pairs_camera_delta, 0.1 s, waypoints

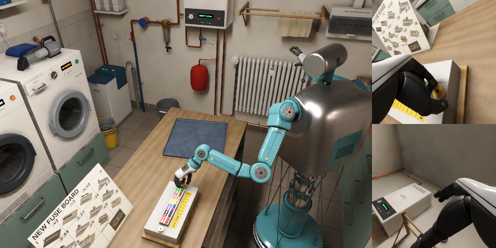R 712 -441 1815, -29 -35 89, -42 -79 -45, 96, tips 15 -12 123, 21 106 124, 4 106 125. L -15 310 1419, 3 81 58, 93 -23 28, 21, tips 15 -22 124, 15 -72 126, 6 -43 74. Base. Camera 2014, -3 -81 -58

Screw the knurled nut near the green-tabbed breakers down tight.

R: position x=+0 y=+0 z=+0 rotation rx=-0.6 ry=-0.5 rz=-0.3 thumb thumb_x=+0 thumb_y=+0 thumb_z=+0 index index_x=+0 index_y=+0 index_z=+0 middle middle_x=+0 middle_y=+0 middle_z=+0 | L: position x=+0 y=+0 z=+0 rotation rx=+0.1 ry=+0.2 rz=+0.3 grip=-5 thumb thumb_x=+0 thumb_y=-4 thumb_z=+0 index index_x=+0 index_y=+6 index_z=+0 middle middle_x=+0 middle_y=+0 middle_z=+0 | base forward=+0 left=+0 turn_left=+0.0
